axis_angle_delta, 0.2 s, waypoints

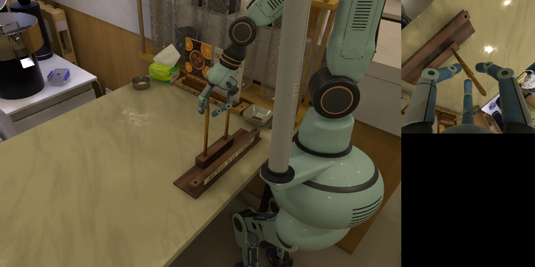R 149 294 235, 4 36 -93, 66 69 29, 32, tips 0 -23 147, 22 12 147, -22 12 147. Base. Camera -519 661 749, 69 -36 -63, -43 -90 3

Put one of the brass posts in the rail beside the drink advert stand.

position: 0.0 0.0 -0.9; rotation: 0.37 -0.92 0.12 0.2; gripper: 2.3; thumb: 0.0 0.6 0.0; index: -0.4 -0.3 0.0; middle: 0.4 -0.2 0.0
base: 0.0 0.0 0.0
